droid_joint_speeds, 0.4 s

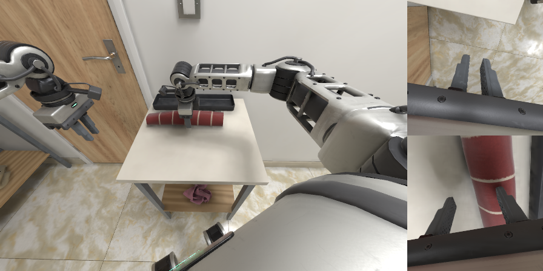R joints 80 36 -87 88 -110 85 -7, 530 -191 57, 18 -11 -98, 84 -50 21, 64. L joints 87 28 -82 78 -94 96 -71, 522 137 134, 1 1 -100, -86 52 0, 18. Torso joints 370. Base. Head -28 48. Camera 109 -37 441, 59 -31 -74, -47 -88 0

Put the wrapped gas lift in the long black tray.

[0.00, -0.12, 0.02, -0.56, 0.04, -0.13, -0.41, 0.42, 0.00, 0.00, 0.00, 0.00, 0.00, 0.00, 0.00, 0.83, 0.000, 0.000, 0.000, 0.000, 0.00, 0.00]
